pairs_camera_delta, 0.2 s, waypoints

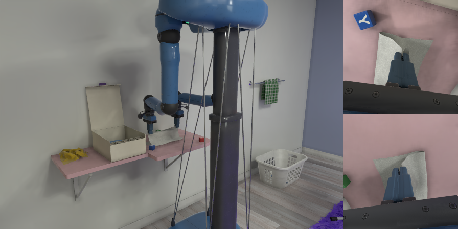R 38 85 1823, 0 97 23, 64 18 -75, 2. L -148 122 1670, 0 97 23, -64 -18 75, 2. Base. Camera 556, -1 -98 -21

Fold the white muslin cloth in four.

R: position x=-9 y=+10 z=+12 rotation rx=-2.7 ry=+0.5 rz=-2.2 grip=+1 | L: position x=-8 y=+10 z=+11 rotation rx=-2.9 ry=-0.1 rz=-2.1 grip=+1 | base forward=+0 left=+0 turn_left=+0.0
